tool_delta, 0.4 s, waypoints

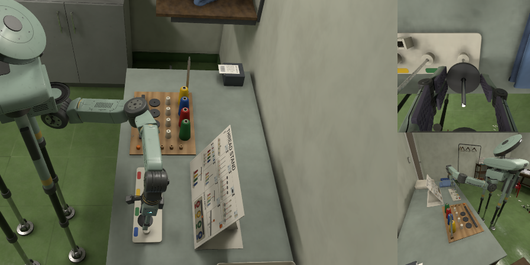R -95 1269 687, -15 99 -1, 5 0 -100, 57. Base. Camera 2187, 6 74 66, 100 -8 0

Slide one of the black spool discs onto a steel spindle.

R513499553500481500498 B500500500
